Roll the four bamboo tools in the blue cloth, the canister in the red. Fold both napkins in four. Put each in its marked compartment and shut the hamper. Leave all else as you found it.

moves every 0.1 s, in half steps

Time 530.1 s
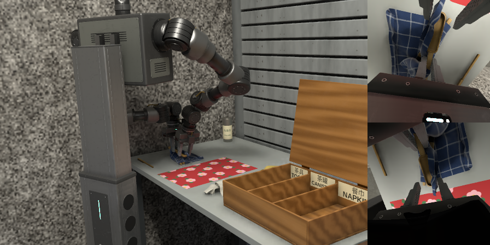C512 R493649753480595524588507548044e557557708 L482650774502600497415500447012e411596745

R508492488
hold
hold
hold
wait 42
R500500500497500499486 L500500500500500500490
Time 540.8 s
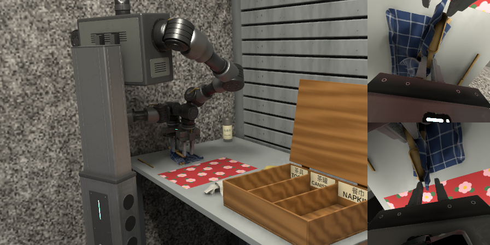C512 R498650752494599511589500546030e551554717 L482650774502600497415500448012e412596745

R506502489
R509504481e513498490
R510506478e514498487
R512510477
R509514481
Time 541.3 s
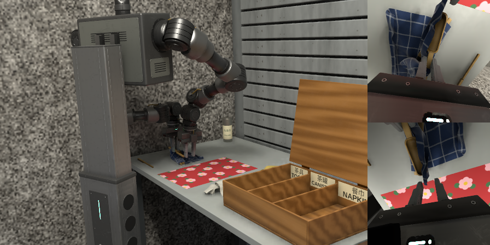C512 R500651748494599511589500546030e553554714 L482650774502600497415500448012e412596745

R507518486
R506518489
R505514491
R504508494
R501504497
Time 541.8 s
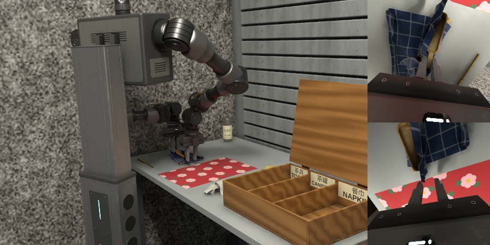C512 R501655745494599511589500546030e554556711 L482650774502600497415500448012e412596745

hold
hold
hold
hold
R495496502
R487494506
